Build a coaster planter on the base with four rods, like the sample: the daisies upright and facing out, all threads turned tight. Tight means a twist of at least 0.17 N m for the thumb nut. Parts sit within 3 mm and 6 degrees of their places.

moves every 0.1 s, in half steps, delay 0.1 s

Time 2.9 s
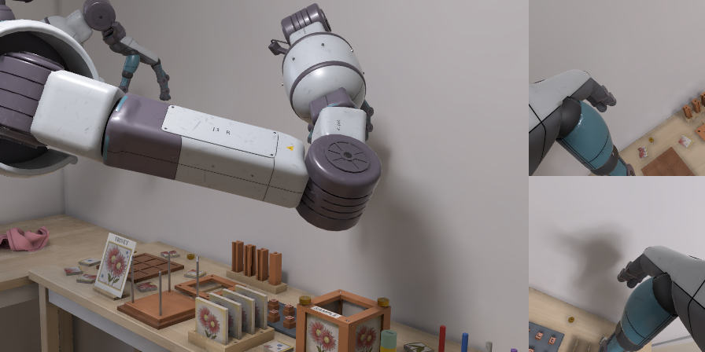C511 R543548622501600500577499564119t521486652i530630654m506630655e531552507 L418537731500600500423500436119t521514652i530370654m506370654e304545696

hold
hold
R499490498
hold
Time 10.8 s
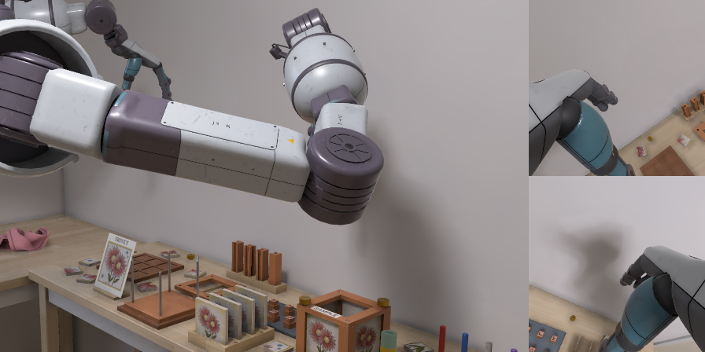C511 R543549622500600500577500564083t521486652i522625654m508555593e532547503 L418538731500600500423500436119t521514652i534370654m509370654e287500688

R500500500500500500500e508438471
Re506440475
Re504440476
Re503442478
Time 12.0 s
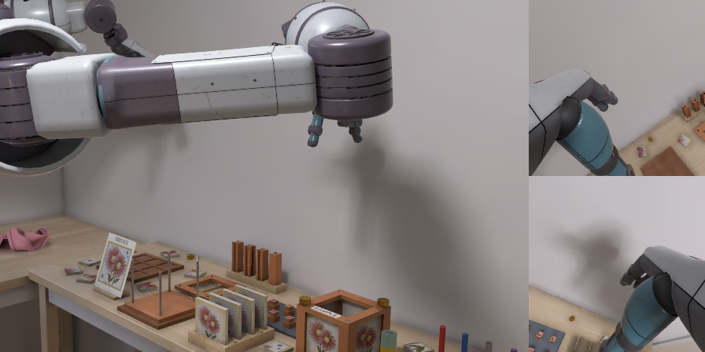C511 R543549622500600500577500564083t521486652i522625654m508555593e532509491 L418538731500600499423499436119t521514652i534370654m509370654e287499688

Re489442493
Re488442497
Re486442498
Re484442500
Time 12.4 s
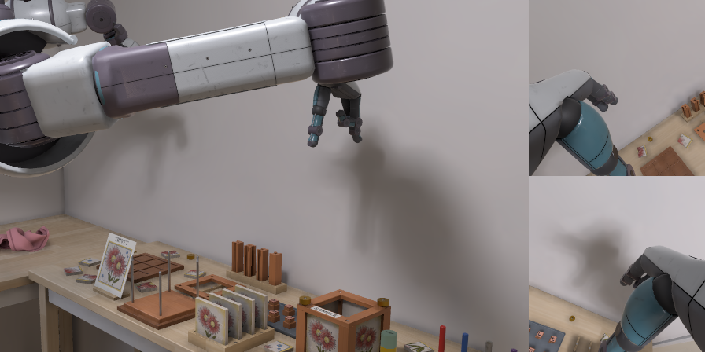C511 R543549622500600500577500564083t521486652i522625654m508555593e530496490 L418538731500600499423499436119t521514652i534370654m509370654e287499688

Re483442501
Re481440502
Re481440505
R500500500e479440506
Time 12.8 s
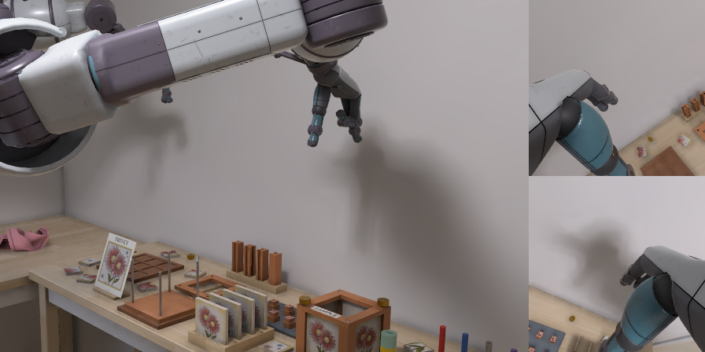C511 R543550622500600500577500564083t521486652i522625654m508555593e527484490 L418538731500600499423499436119t521514652i534370654m509370654e287499688

Re476440509
Re473438511
Re471438512
Re469436519
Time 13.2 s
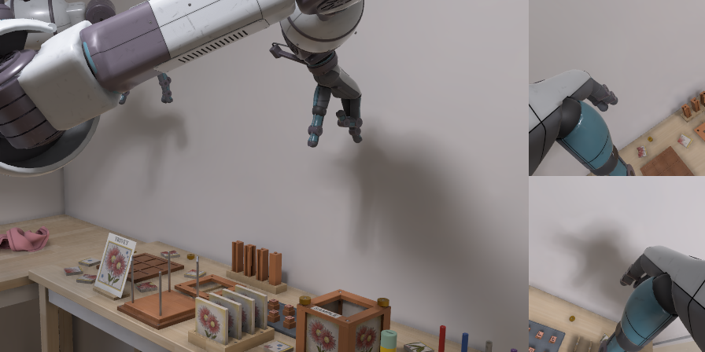C511 R543549622500600500577500564083t521486652i522625654m508555593e522471491 L418537731500600500423500436119t521514652i534370654m509370654e287499688

Re468438520
Re464436518
R500498500e472454517
Re487480510
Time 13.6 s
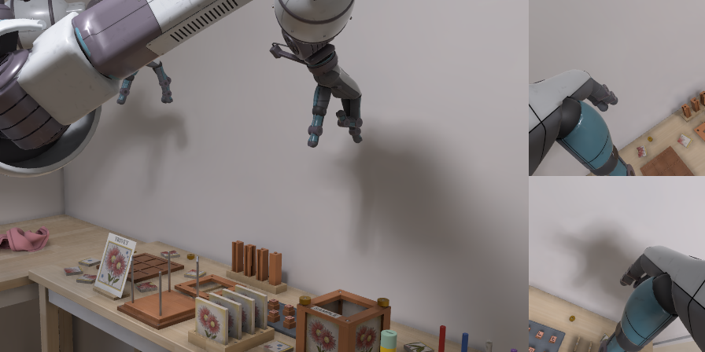C511 R543550622500600500577500564083t521486652i522625654m508555593e515458496 L418538731500600499423499436119t521514652i534370654m509370654e287499688

hold
hold
R491510512500492500500t500501500i499498500e514522502 L493518491502506499500t500499501i500502501m500502500
R477522529499484498500t500505501i499494500e527542509 L479540483502514496500t500495501i500505501m500505500e471566495
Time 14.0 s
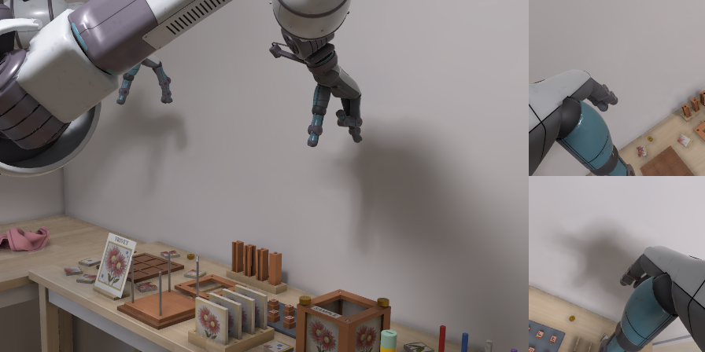C511 R543550622500600500577500564083t521486652i522625654m508555593e513455497 L418538731500600499423499436119t521514652i534370654m509370654e287499688

R459538548499474498500t500508501i500492500e542568521 L465566472502524496500t500492501i500509501m500508500e455608485
R445550563496466498500t500510501i500493499e552590530 L453586466503530495500t500490501i500509500m500510500e443622473
R440548573498460497500t500511500e548594538 L446592461504534492500t500490500i500507499m500511500e433616456
R440552573500458497500t500511500i500495499e531570552 L445594456502536493500t500489500i500507499m500511500e435606450
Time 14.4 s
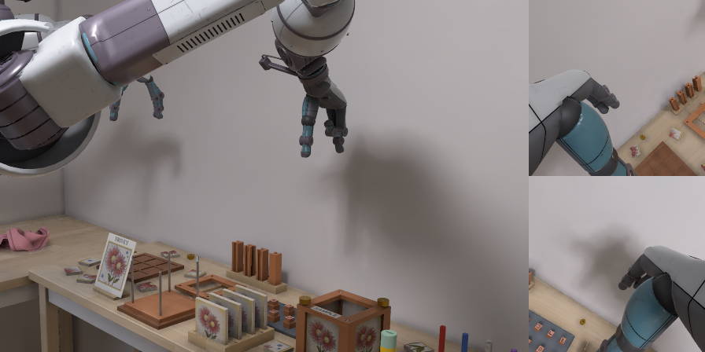C511 R535557631501600498564501577070t522494653i522614656m508555593e521468501 L412551725502600502414503449107t522506653i534380656m509378654e278518685

R438560570500458497500t500511500i500493500e516544566 L444602455502536493500t500489500i500509500m500511500
R434558572500458497500t500511500i500490500e509530572 L447598455501536492500t500489500i500510500m500511500
R434558575499458498500t500511500i500489500e505532578 L445600456499536493500t500489500i500511500m500512500
R437560575499458498500t500511500i500489500e502534577 L447600458499536493500t500489500i500511500m500512500
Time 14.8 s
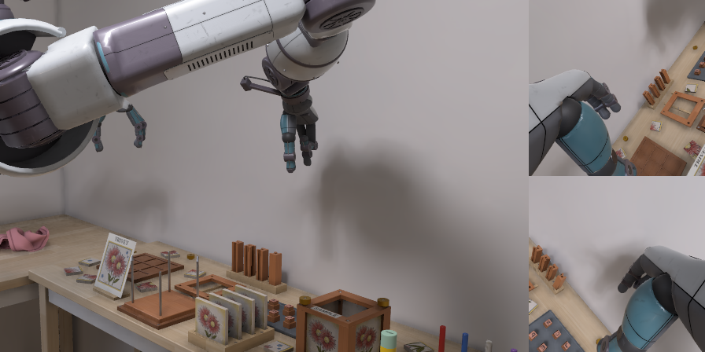C511 R522568646504600498538501592052t522508653i522606655m508555593e526479514 L401571716509600503404509474081t522493653i534390655m509392654e265541672

R440558575500458497500t500511500i500489500e499534577 L451596460498534491500t500490500i500511500m500511500e453538437
R437560572500458497500t500510500i501489500e498540578 L452592462499532493500t500490500i500511500m500511500e455498449
R439558571502458499500t500509500i501489500e495544578 L460572468499526496500t500491500i500511500m500511500e467482465
R439554571503458498500t500509500e491548579 L473548478499518496500t500491500i500505500m500505500e480484480
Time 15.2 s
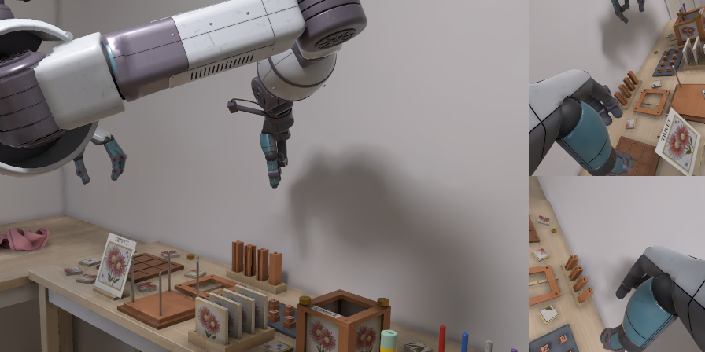C511 R509581662507600498508502600033t522521653i522593655m508555593e526487532 L390592707515599500401515499055t522480653i534404655m509406654e256550659

R439560574502458496500t500509500i500495500e491558579 L486528488499510498500t500497500i500505500m500504500e491488492
R437560575500458497500t500501500i500496500e488566578 L496510498t500498500i500504500
R439558574502458499500t501511498i502485497m500500497e484574576 Lt500501500i500501500m500501500
R440554573503458498500t499500500i500497500m501500500e480580572 L501498502t500493499i500504499m500504499
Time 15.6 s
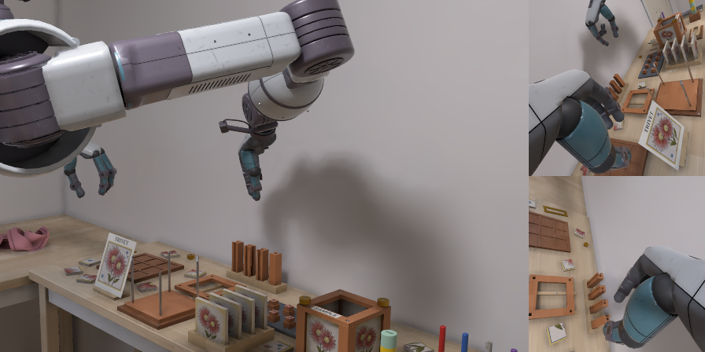C511 R495593678510600501477502597019t521530653i523585655m508555593e523499549 L386598704517599499402517507041t522473653i534412655m509413655e253548656

R439558571503458498500t500503500e476590573 Lt500499500i500501500m500501500
R438560570503458498500t500504499i500498499m500500501e469594573 Lt500498500
R440554570503458498500t501517496i502484495m500500496e462590571 Lt500493498i500504499m500503499
R444550565503462498500t500500501i500502500m499500500 Lt500499500i500501500m500499500
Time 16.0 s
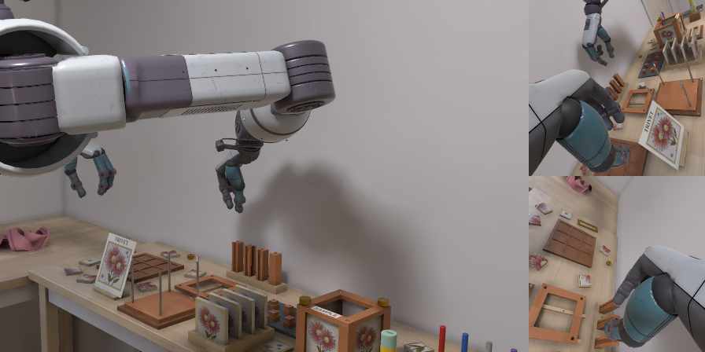C511 R482605693510599505448501585013t522533653i523580654m509554593e517517565 L386598704517599499402517507036t522471653i534414655m509415654e253548657

R456544550503470498500i499508502m500500501 Lt500501500i500499500
R472526535503480498500
R488510517503490498500
Rt500499500
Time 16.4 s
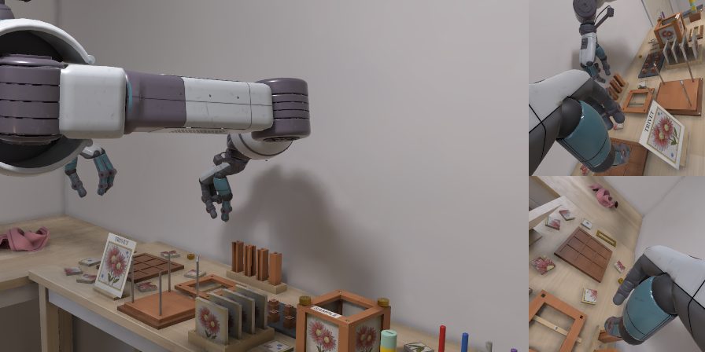C511 R473614705510599509430501571012t521535653i523581654m509555593e509532577 L386598704517599499402517507035t522470653i534414654m509414654e253548657

R500500497
hold
R502502503
R510512513
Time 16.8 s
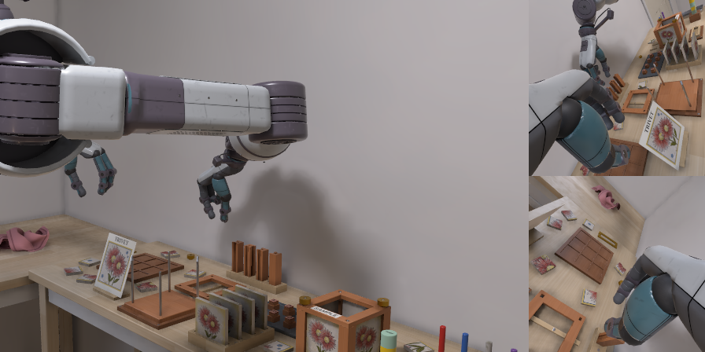C511 R472614705510599510429500570014t521534653i523582655m509555593e509533578 L386598704517599499402517507036t522470653i534414655m509414654e253548656

R520524525
R533540542e464538536
R542550556e449548548
R545556561500502500500
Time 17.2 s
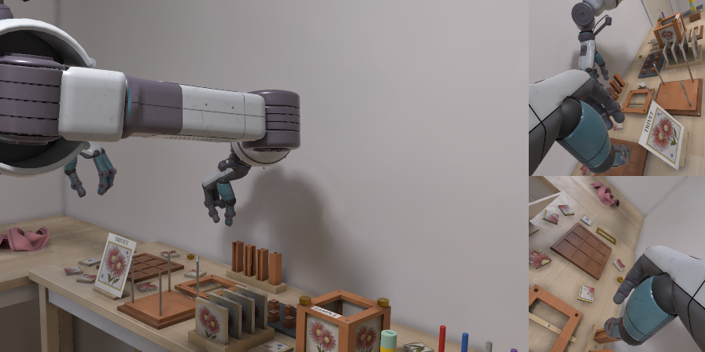C511 R476619711510599510429500570014t521534653i523582655m509555593e505538582 L386598704517599499402517507036t522470653i534414655m509414654e253548657

R542562556e428572554
R530558538
R515552519
R506538508
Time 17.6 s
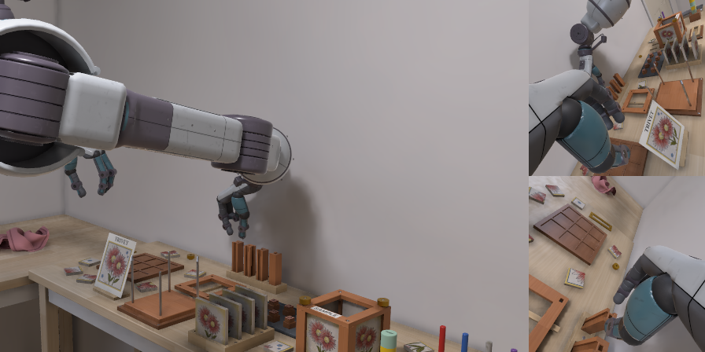C511 R484632721509599509429500571014t521534653i523582655m509555593e490551593 L386599704517599498402517507036t522470653i534414655m509414654e253548657

R501532502
R502522499
hold
hold
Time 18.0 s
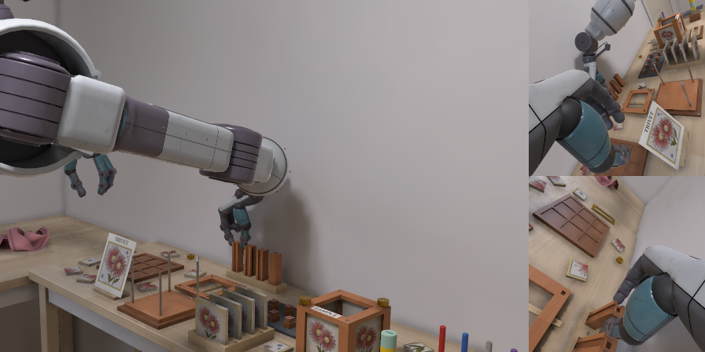C511 R485639722510599509429500571014t521534653i523582655m509555593e486556595 L386598704517599499402517507036t522470653i534414655m509414654e253548656

hold
R498500501
R498502504501498502500
hold
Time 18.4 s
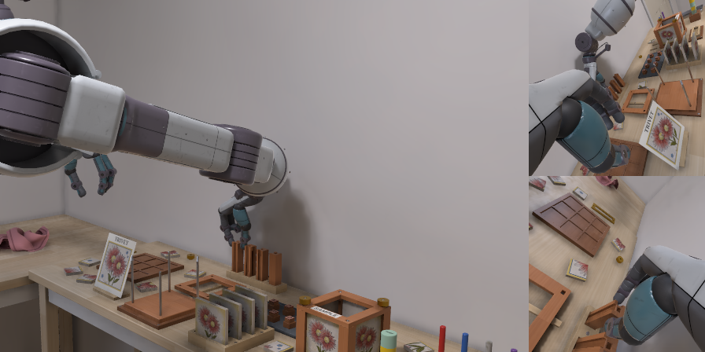C511 R485639723510599510429500571014t521534653i523582655m509555593e486556595 L386598704517599499402517507036t522470653i534414655m509414654e253548657

hold
R498498501
hold
hold
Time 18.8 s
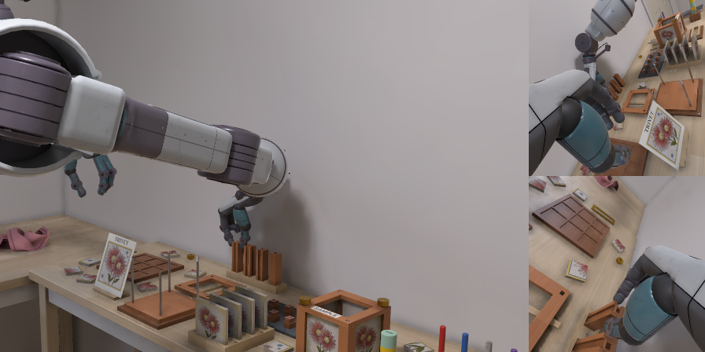C511 R485639723509599510429499570014t521534653i523582655m509555593e485556595 L386598704517599499402517507036t522470653i534414655m509414654e253548657

hold
Rt500504500i500497500
Rt500506500i500496500
Ri500496500
Rt500504500i501496500
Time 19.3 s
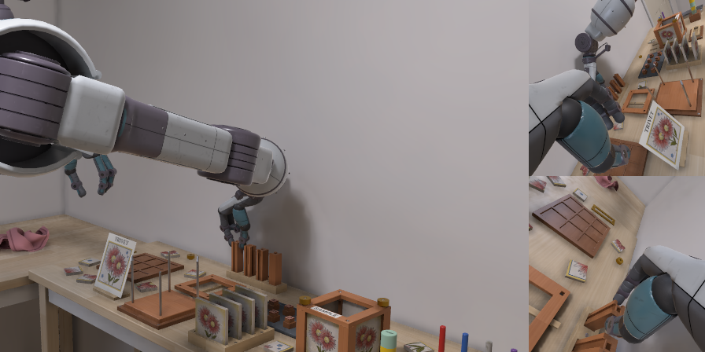C511 R485639723509599510429499570009t522538654i523579655m509555593e485556595 L386598704517599499402517507036t522470653i534414655m509414654e253548657

Rt501510497i502490497m500500498
Rt502520493i503480493m500499496
R500488500t502523492i503478492
R501464502t502520493i503481493m500500496
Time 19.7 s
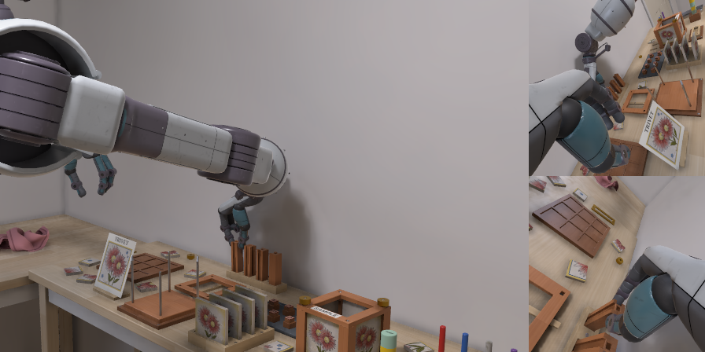C511 R485639723509599510429500570005t522540653i524577654m509554590e485556595 L386598704517599499402517507036t522470653i534414655m509414654e253548657

R501436494t502518494i503482494m500500496
R495418481t501511497i502489497m500500496e555448469
R487416457t501513497i502488497m500500496e576440448
R474422431t501516495i502485495m500500496e589438425
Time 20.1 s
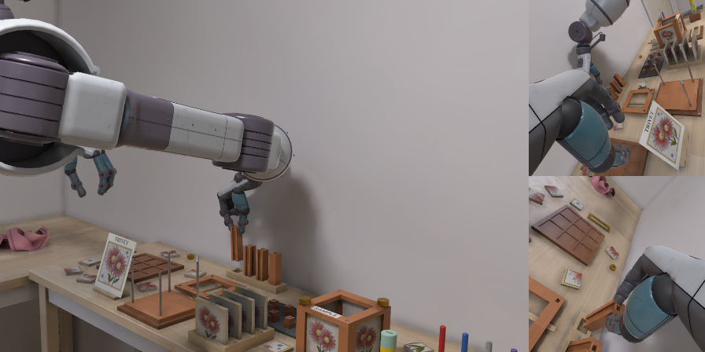C511 R484625721510599510429500570005t522540653i524577654m509554586e492549592 L386598704517599498402517507036t522470653i534414655m509414654e253548656

R467434409t502519494i503482494m500500496e590442411
R462434397t502519494i503480494m500500496e583440409
R461434393t503521493i504479493e572438410
R459442390t503520493i503480493m500501498e560442412
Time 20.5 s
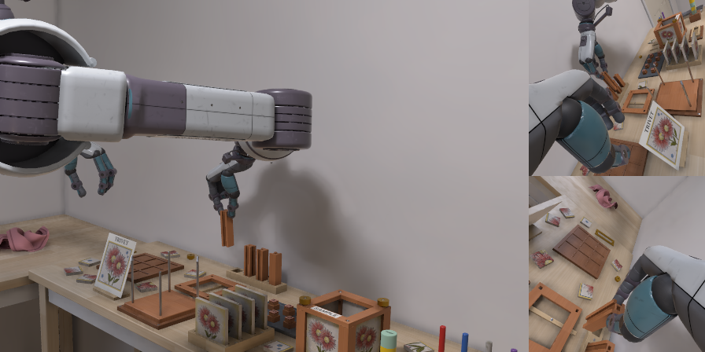C511 R477610702510599511429500570004t521541653i524577655m509554581e511536574 L386598704517599499402517507036t522470653i534414655m509414654e253548656

R459454387t503518494i503482494m500502498e552448414
R462470384t503517495i502483494e546458416
R465484385t502516495i502484495e540466418
R466496386e534474420
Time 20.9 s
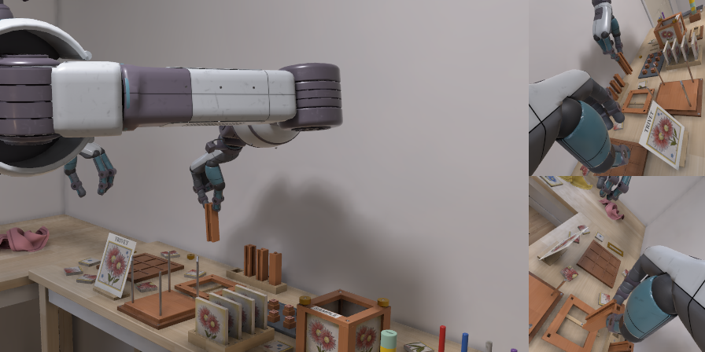C511 R469601678510599511429499570005t521540653i524577655m509556578e523523555 L386598704517599498402517507036t522470653i534414655m509414654e253548656

R470500397t502516495e526480426
R477502419i502485495e518488442
R485502446t502515495e512494463
R493504475
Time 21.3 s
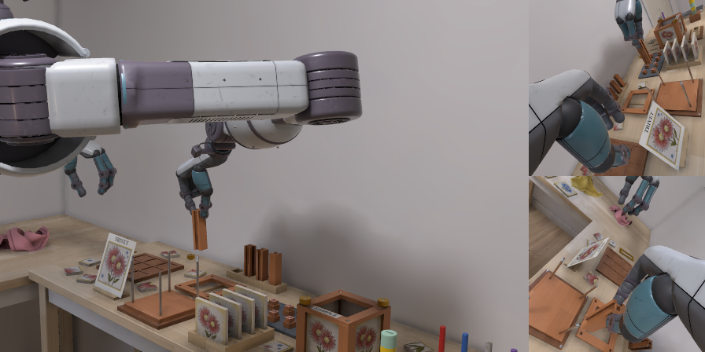C511 R463601658510599511429499570006t521540653i524577655m509556578e529518540 L386598704517599499402517507036t522470653i534414655m509414654e253548656

Rt502514496i502487496
Rt502513496i502488496
Rt502509498i501492498
R500502500500502503500t502508498i501493498
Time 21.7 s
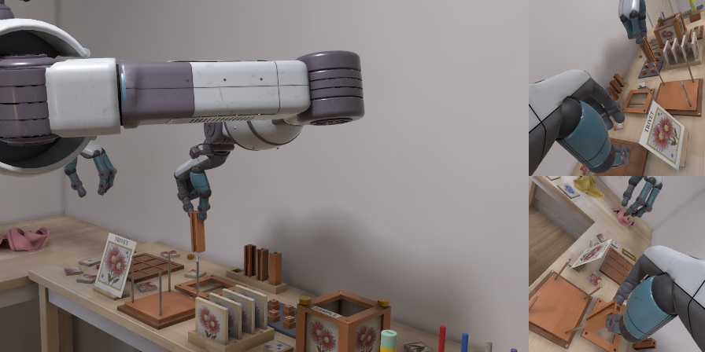C511 R463601656509599510429499570006t521540653i524577654m509556578e529518538 L386598704517599498402517507036t522470653i534414655m509414654e253548656

R503508500502508506500i501492498
R506514501503512508500
R504516499502508506500
R503514500
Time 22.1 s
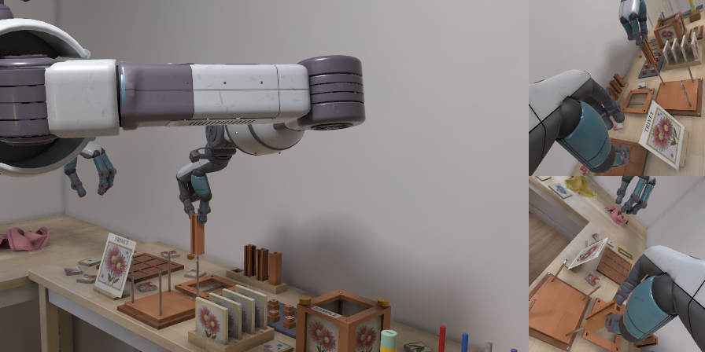C511 R463603656506599511433496574007t522540653i523577655m509556578e530520537 L386598704517599499402517507036t522470653i534414655m509414654e253548657

R500514500501502502500
R498512501
hold
hold
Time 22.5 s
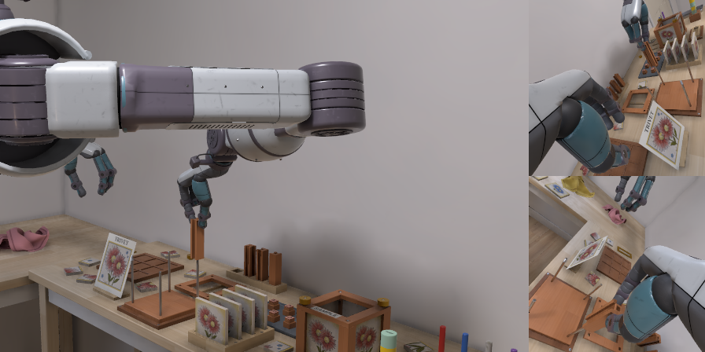C511 R463606656505599512434495575007t522540653i523577655m509556578e530523536 L386598704517599499402517507036t522470653i534414655m509414654e253548657

hold
R497504500500500497500
R494508499501498494500
R492510499501498494500
R494510499
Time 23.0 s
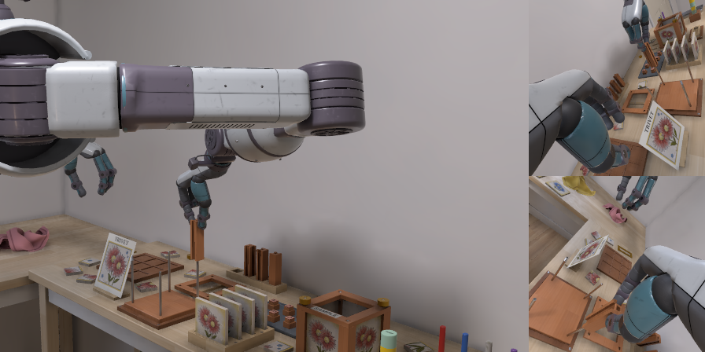C511 R463607656507599512434496575007t522540653i523577655m509556578e530523537 L386598704517599499402517507036t522470653i534414655m509414654e253548657

R497510500
R500512500
hold
hold
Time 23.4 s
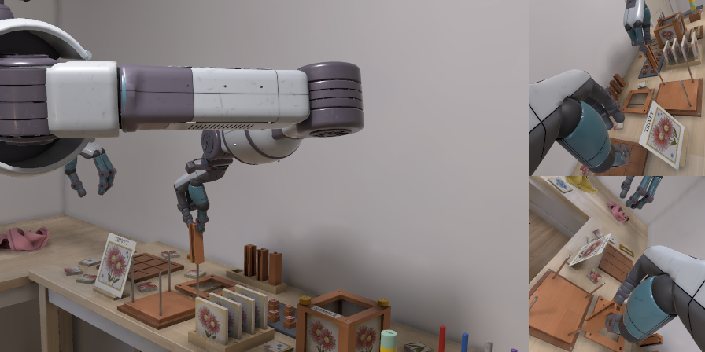C511 R462609656508599512433497574007t522540653i523577655m509556578e530523538 L386598704517599499402517507036t522470653i534414655m509414654e253548657

hold
hold
R504514499501500504500e502508496
R510530500500500510500e501524492
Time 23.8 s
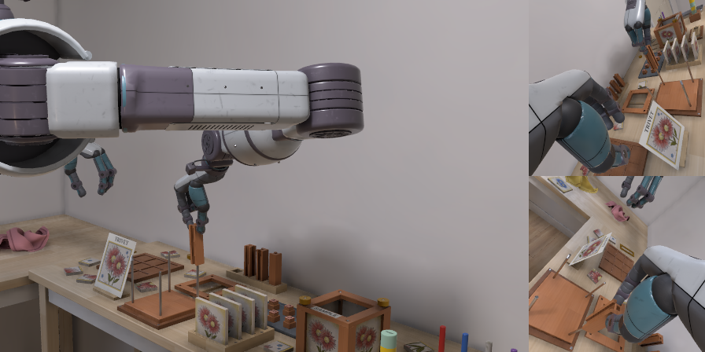C511 R462609656508599512433496574007t522540653i523577655m509556578e530524538 L386598704517599499402517507036t522470653i534414655m509414654e253548657

R510544500e501534494
R506546501501498504500e497532500
R499552498
R500552500t501508498
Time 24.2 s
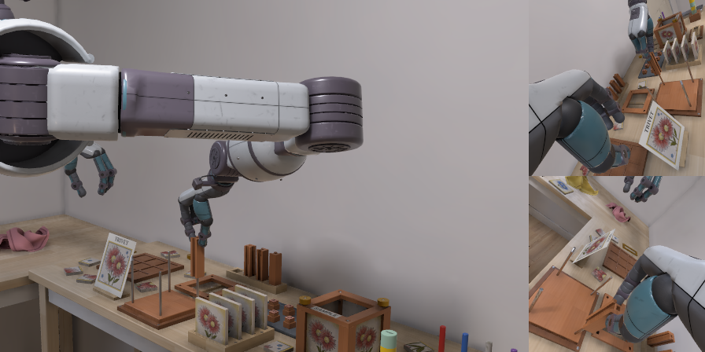C511 R463619656503599512433493574007t522540653i523577655m509556578e529529537 L386598704517599499402517507036t522470653i534414655m509414654e253548657

R497554500
R500552500
R500546500
R500538500e496516508
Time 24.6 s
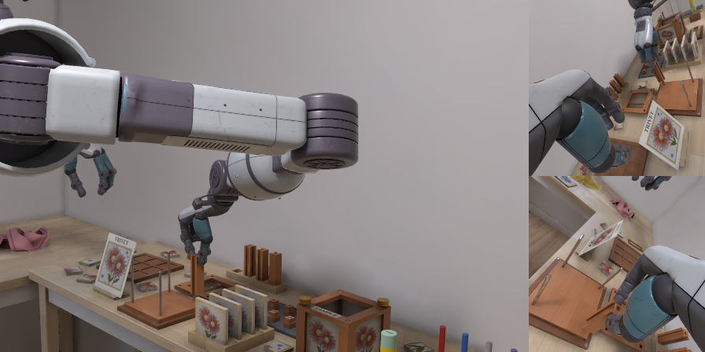C511 R463630656503599512433493574007t522540653i523577655m509556578e528537538 L386598704517599499402517507036t522470653i534414655m509414654e253548657

R500528500
R500518500
hold
R500502500
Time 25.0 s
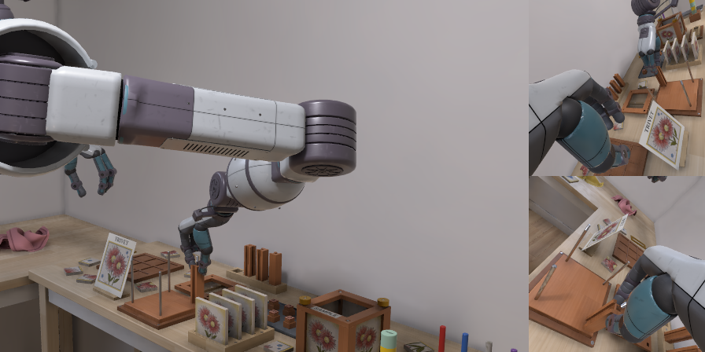C511 R463635656503599512433493574007t522540653i523577655m509556578e528540539 L386598704517599499402517507036t522470653i534414655m509414654e253548657

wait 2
Rt501506499i501493498
Rt500502500i500498500
Rt500499500i500501500
hold
Rt500499500i500501500
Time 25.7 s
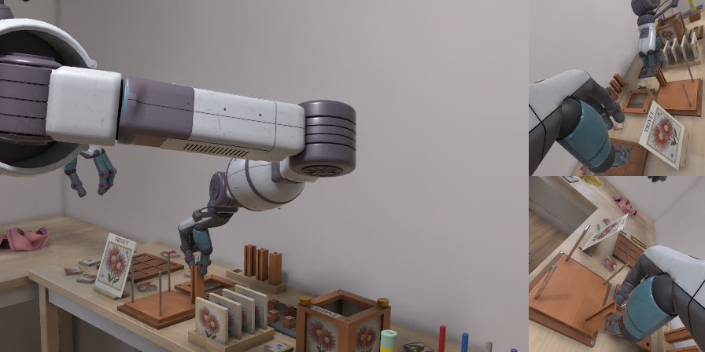C511 R463635656503599512433493574009t521538653i523579655m509556578e528540539 L386598704517599499402517507036t522470653i534414655m509414654e253548657

Rt500499500
Rt500497500i499503500
hold
Rm500500501
Rt500498500i500501500m500499506
R500496500m500499507
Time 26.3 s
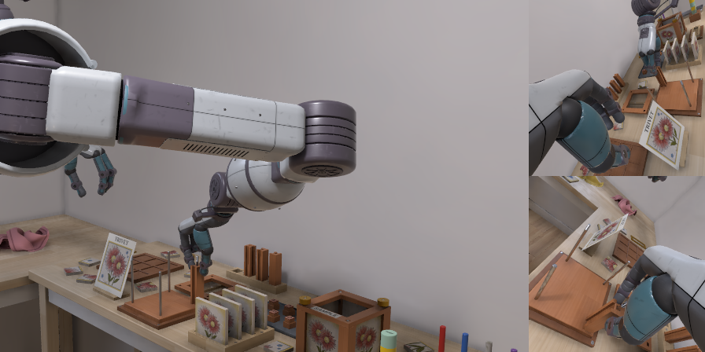C511 R463635656503599512433493574013t521535653i523582655m509556578e528540539 L386598704517599499402517507036t522470653i534414655m509414654e253548657

R500478500m500500506
R501456502m500498506
R502432506m500499505
R505424516m500499506e502454506
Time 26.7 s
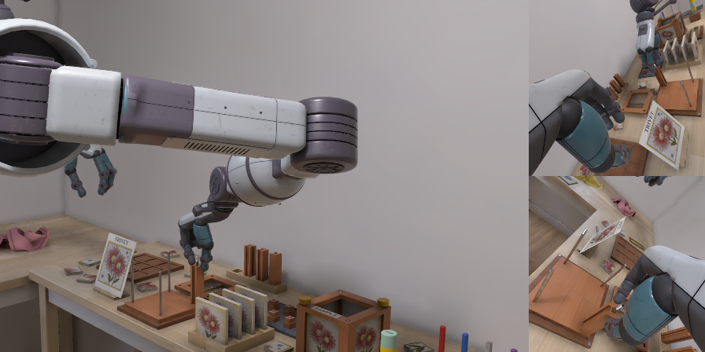C511 R463631656503599512433493574014t521534653i523582655m509555586e528538538 L386598704517599499402517507036t522470653i534414655m509414654e253548657

R519446554498498497500m500500503
R536478594496496495500m500500503
R542502615496496495500
R547504621499496496500e462524588
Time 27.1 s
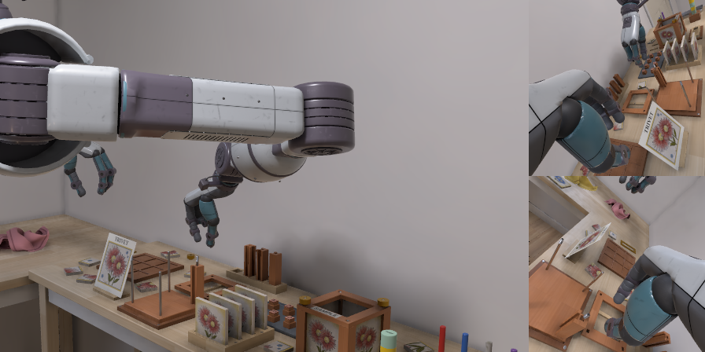C511 R467620667505599511432495573013t521534653i523582655m509554591e526533545 L386598703517599499402517507036t522470653i534414655m509414654e253547657

R547504618501496494500
R548504615499498493500
R551514607499498493500e442532589
R558526599e439536584
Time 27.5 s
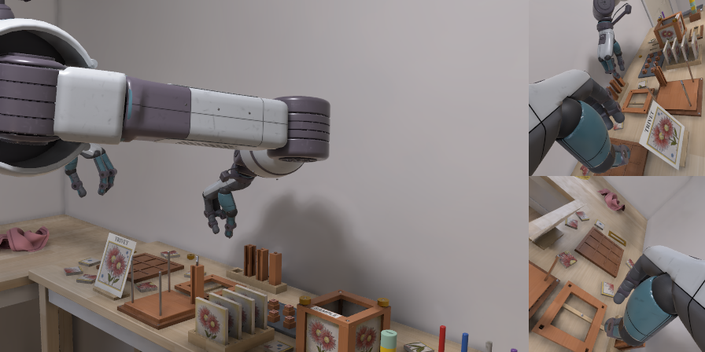C511 R478621692507599510429498571013t521534653i523582655m509554592e517539564 L386598704517599499402517507036t522470653i534414655m509414654e253548657

R564540587502500496500e435544576
R565548573e433546570
R548552548e442540553
R528556526e456536535
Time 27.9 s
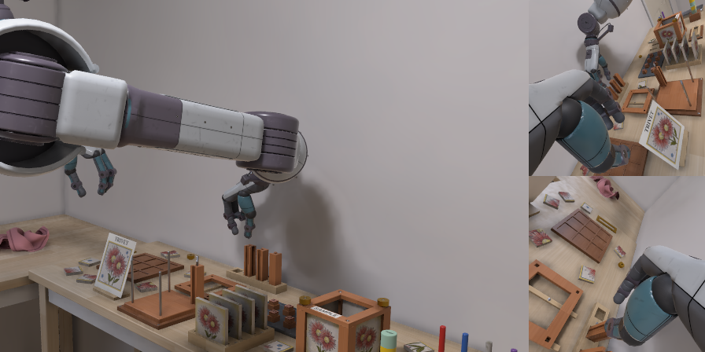C511 R490628711508599509429499570013t521534653i523582655m509554592e503548581 L386598704517599499402517507036t522470653i534414655m509414654e253548657

R513548510
R504540502
R503522500
hold
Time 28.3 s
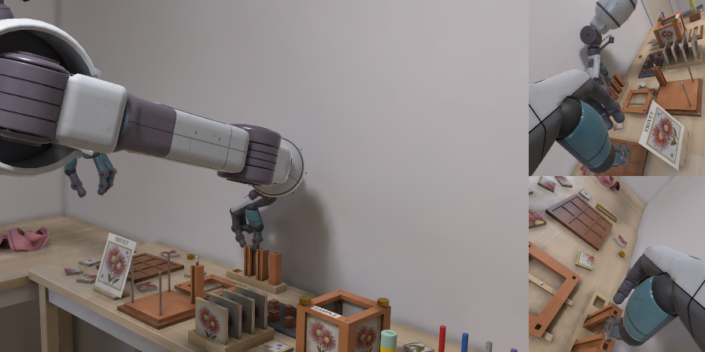C511 R494638714509599510429499570013t521534653i523582655m509554592e495555587 L386598704517599499402517507036t522470653i534414655m509414654e253548657

hold
hold
Rt500501500i500497500
Rt500505500i500494500
hold
